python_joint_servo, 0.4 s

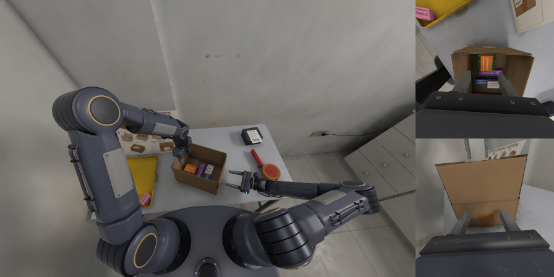R joints 73 78 27 110 35 37 13, 354 -142 90, 36 91 -21, 93 -36 0, 69. L joints -16 41 -1 107 -30 42 104, 435 105 211, -1 2 -100, 91 -42 -1, 62. Torso joints 590. Base. Camera 47 -5 867, 61 -2 -79, -4 -100 0
right.servo_j([1.268, 1.368, 0.478, 1.913, 0.604, 0.640, 0.229])
right.gripper.move(0.069)
left.servo_j([-0.276, 0.722, -0.018, 1.865, -0.524, 0.728, 1.824])
left.gripper.move(0.062)
torso.move(0.590)
base.move(0.000, 0.000, 0.000)

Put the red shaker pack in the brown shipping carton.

right.servo_j([1.268, 1.367, 0.479, 1.914, 0.605, 0.638, 0.229])
left.servo_j([-0.042, 0.583, 0.042, 1.899, -0.649, 0.907, 1.149])
left.gripper.move(0.065)
